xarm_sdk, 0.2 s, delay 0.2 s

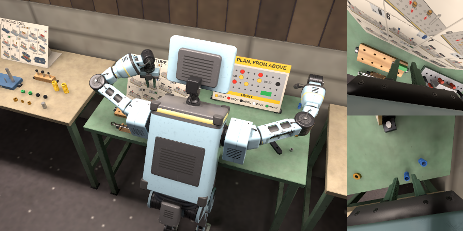R 568 -563 70, 0 -1 -100, 100 1 0, 34. L 380 339 169, 0 0 -100, 23 -97 0, 30. Base. Camera -947 -322 1468, 64 25 -73, 33 -94 -4
right.set_servo_cartesian([567.9, -563.4, 69.6, 179.7, 0.3, 90.3])
right.set_gripper_position(262)
left.set_servo_cartesian([380.0, 338.6, 169.0, 180.0, -0.1, 13.3])
left.set_gripper_position(230)
base.move(0.0, 0.0, 0.0)

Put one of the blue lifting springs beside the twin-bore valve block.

right.set_servo_cartesian([570.1, -571.5, 59.6, 179.9, 0.2, 90.3])
left.set_servo_cartesian([380.0, 338.8, 168.9, 180.0, -0.1, 13.3])
